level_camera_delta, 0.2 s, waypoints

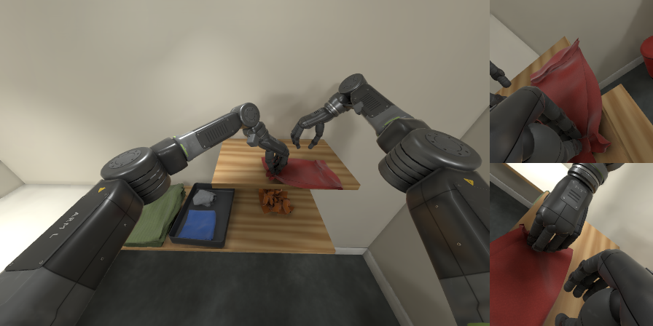R 221 299 531, -5 100 0, -99 -5 9, 29, tips 15 25 124, 21 69 125, 4 69 125, -12 69 121, -27 72 109. L 107 359 453, 2 100 0, -100 2 -3, 0, tips 13 -41 124, 17 -53 126, 4 -50 125, -13 -47 121, -28 -49 110. Base. Head 0 35. Camera 706, 0 58 81, 100 0 0

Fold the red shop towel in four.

R500500500t500500500i500500500m500500500r500501500l500500500 L499501500500500500500t505472486i502517493m501508496r500500500l500500500 B500500500
